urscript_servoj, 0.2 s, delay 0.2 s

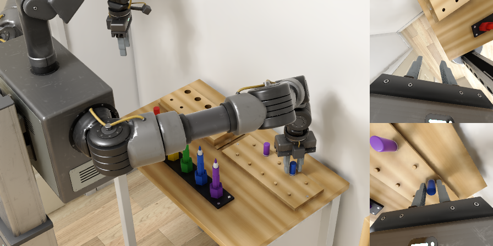R joints 94 22 -125 67 -59 16 77, 627 -282 37, 0 0 -100, 88 -48 0, 27. L joints 124 48 -120 121 -75 17 117, 451 336 231, 1 0 -100, -68 -73 0, 45. Torso joints 715. Base. Camera -373 -1194 1316, 44 64 -64, 80 -59 -5
servoj([1.6346, 0.3807, -2.1896, 1.1678, -1.0291, 0.2782, 1.3459]) # right
rq_move(192) # right
servoj([2.1632, 0.8376, -2.0922, 2.1154, -1.3121, 0.2916, 2.0362]) # left
rq_move(151) # left
set_torso([0.715])
set_base([0.000, 0.000, 0.0000])

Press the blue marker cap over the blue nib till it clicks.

servoj([1.6399, 0.3829, -2.1874, 1.1732, -1.0338, 0.2788, 1.3471]) # right
rq_move(235) # right
set_base([0.000, 0.000, 0.0002])
